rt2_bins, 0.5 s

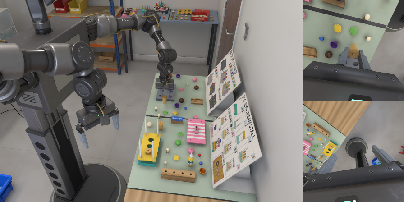R 415 -259 436, 0 0 -100, -47 -88 0, 110. L 430 436 96, 0 0 -100, -99 -17 0, 30. Base. Camera 768 -727 1019, -27 74 -62, 94 33 -2

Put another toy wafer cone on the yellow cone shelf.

0 128 128 128 128 128 128 0 134 52 177 127 128 122 255 128 128 128
